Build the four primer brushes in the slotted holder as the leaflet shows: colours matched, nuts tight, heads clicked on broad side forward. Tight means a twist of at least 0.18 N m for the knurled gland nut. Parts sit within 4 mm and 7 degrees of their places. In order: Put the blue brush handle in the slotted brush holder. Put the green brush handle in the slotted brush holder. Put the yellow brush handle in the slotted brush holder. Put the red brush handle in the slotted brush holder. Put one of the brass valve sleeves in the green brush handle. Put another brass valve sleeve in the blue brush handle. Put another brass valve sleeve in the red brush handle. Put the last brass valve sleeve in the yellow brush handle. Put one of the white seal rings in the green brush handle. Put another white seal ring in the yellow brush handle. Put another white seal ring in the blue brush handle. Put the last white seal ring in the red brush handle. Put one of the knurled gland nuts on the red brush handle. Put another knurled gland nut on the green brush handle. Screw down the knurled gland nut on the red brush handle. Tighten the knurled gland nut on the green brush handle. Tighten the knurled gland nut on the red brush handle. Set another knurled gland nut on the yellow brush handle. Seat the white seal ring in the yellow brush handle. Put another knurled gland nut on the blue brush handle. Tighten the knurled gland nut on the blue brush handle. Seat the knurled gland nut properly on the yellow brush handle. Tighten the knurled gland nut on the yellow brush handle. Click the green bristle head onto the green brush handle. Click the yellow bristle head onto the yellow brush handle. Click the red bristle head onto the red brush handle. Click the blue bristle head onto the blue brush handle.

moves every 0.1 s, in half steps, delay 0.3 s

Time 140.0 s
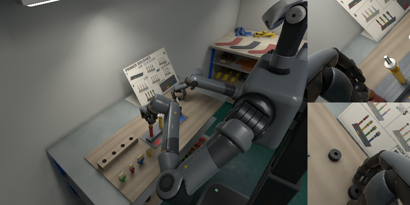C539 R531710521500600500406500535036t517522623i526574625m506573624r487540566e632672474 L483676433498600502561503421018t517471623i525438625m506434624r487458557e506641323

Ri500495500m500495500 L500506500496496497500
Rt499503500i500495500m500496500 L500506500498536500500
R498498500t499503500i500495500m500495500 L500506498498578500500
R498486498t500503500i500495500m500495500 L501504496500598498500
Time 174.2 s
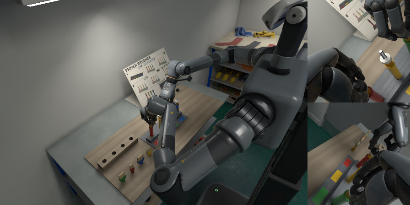C539 R509678464501600501428501431019t517529623i525564624m506566624r487540559e608627513 L483679433500600499535499406019t517470623i525434624m506434624r487459559e501629321

R498498502500602502500r500501499 L498500500502590498500
R497498504500604502500 L500500502502592498500
R498498502502606502500 L500498502500592498500
R498500502502606500500t501506498i500497499m500497499 L500498500500594498500t500494498i500503499m500503499
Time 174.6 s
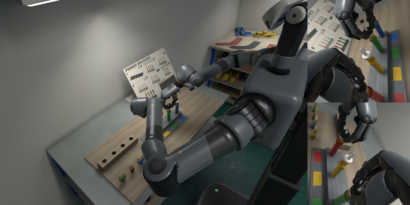C539 R510678464501600499400501499019t517529623i525564624m506566624r487541557e612637510 L482679433499600499470499404019t517470623i525434624m506434624r487458557e496622326

R500500502502606500500t500501500i500499500m500499500e426544439 L502498500500594500500t500499500i500501500m500501500
R500498500502568500500t500499500i500501500m500501500 L502498500500560500500t500501500i500499500m500499500
R500498500502488498500t500499500i500502500m500502500 L502498502500492498500t500501500i500498500m500498500
R502500498502426498500t500499500i500503500m500503500 L502498500500440500500t500502500i500498500m500497500
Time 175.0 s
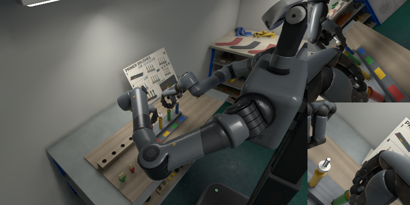C539 R509678464500600499429500570020t517529623i525564624m506566624r487542557e601649498 L482679433500600500416500445020t517471623i525434624m506434624r486458556e492625341

R504498499502404500500t500498500i500503500m500503500e560454557 L504498499500422500500t500503500i500497500m500497500e516484432
R504498499500402500500t500496500i500504500m500503500 L504498501500420500500t500504500i500496500m500496500
R500500498500402500500t500497500m500501500 L502502502500420500500i500498500m500498500
R498500498500402500500t500497500i500502500m500501500r500499503 L500502502500418500500t500503500m500498500r500501503
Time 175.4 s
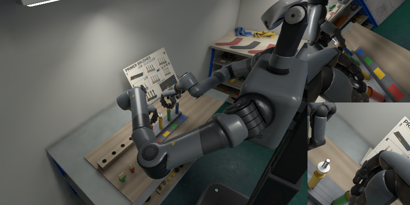C539 R509678464500600500409500541025t516527623i525567624m506569624r487542556e607644504 L482678433500600500435500424025t517473623i525431624m506431624r486458556e494624334

R500500500500402500500t500498500i500502500r500499505 L500500500502418498500t500502500r500501505
R500498500498402500500m500501500r500499505 L502500500502420500500t500502500i500499500r500501505
R500498500498402500500t500498500r500499506 L504498501502420500500r500501506
R500498500500402500500i500501501r500499505 L502498502502420500500r500501505
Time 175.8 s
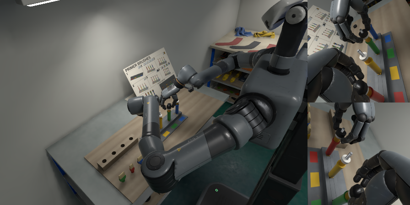C539 R509678463500600501405500470031t516523623i526570624m506571624r487541559e613632512 L482679433500600499490499400031t517477623i526429624m506429624r487459559e497621323

R498500500500402498500 L500500502500418500500r500501504
R498498498498402498500r500500502 L500500502500418500500r500500503
R498496498498402498500 L500500500500420502500t500501500
R500498498498400498500r500500501 L502500500500420502500
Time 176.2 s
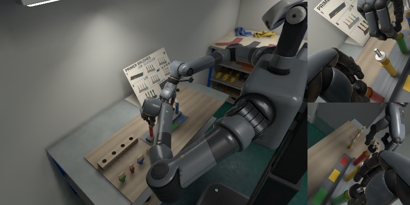C539 R510678464500600501449501414033t516522623i526572625m506571624r487540565e604624513 L483678433501600500548499412033t517478623i526428624m506428624r487460565e501628321

R500498498498400498500 L502500500500418502500
R500498498498420500500 L502498500498434502500
R500498498500458500500 L500498500498466502500
hold
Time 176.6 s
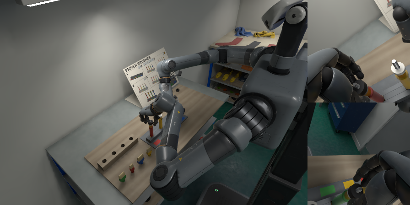C539 R510678463500600500520500402034t516522623i526572625m506571624r487540566e587624506 L483679433500600501590500456034t517478623i526428624m506428624r487460567e502641331

hold
hold
L500500500500500500500
Rt500501501i500496500m500499501 L500500502t500499500i500501500m500502500
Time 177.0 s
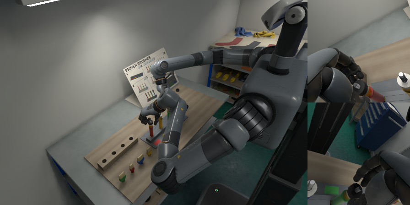C539 R510678463500600500537500407034t516522623i526572625m506571624r487540567e582623503 L483678433500600500595500470034t517478623i526428624m506428624r487460567e502643335

R500500502t500504501i499493500m500496501 L500498502t500496500i500503500m500505500
R502500502 L502496502
R502500502t500505500i499493500m500494500 Lt500496500i500503500m500505500
Rt500506500i499493500m500494500 Lt500497500i500503500m500505500
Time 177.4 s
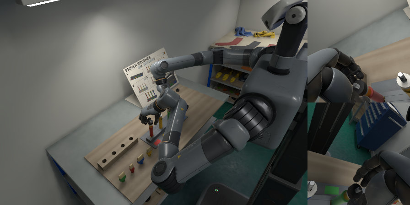C539 R510678463500600500537500407031t516522624i525569625m506571625r487540567e582623503 L483678433500600500595500470031t517478623i526429624m506430624r487460567e502643336

Rt500501500i500498500m500494500 Lt500497500i500503500m500505500
Ri500499499m500494500 Lt500497500i500503500m500501500
Rm500494500 Lt500502500i500503500m500499499
Rm500494499 Li500503500
